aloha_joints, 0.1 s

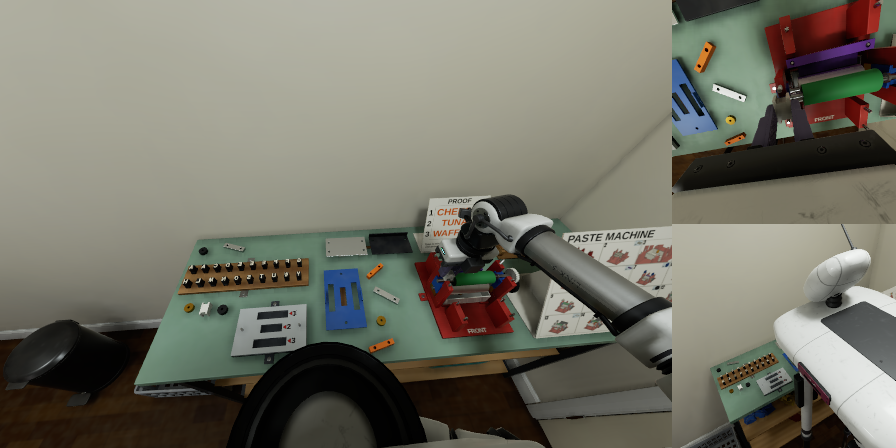R joints 109 103 -94 120 -81 76 9, 532 -321 149, 8 0 -100, 1 -100 0, 20. Torso joints 665. Base. Camera 249 -6 656, 68 -5 -73, -8 -100 0
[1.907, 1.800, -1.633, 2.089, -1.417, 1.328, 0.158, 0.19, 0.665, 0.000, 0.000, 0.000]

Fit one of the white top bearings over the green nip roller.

[1.924, 1.792, -1.629, 2.097, -1.418, 1.316, 0.150, 0.10, 0.665, 0.000, 0.000, 0.000]
